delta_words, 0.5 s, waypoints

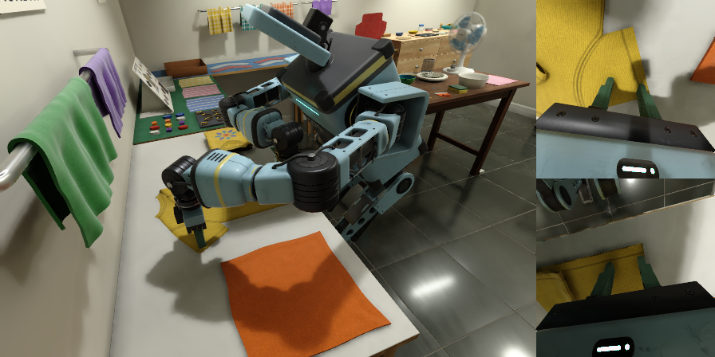R 37 553 718, 0 100 0, 34 0 -94, 41. L -217 554 539, 1 100 0, 33 0 -94, 41. Base. Camera 1349, -3 56 83, 100 5 0

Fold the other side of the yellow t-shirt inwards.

R down 3 tipaway 0 close 6 L down 4 tipaway 0 close 6 B500500500
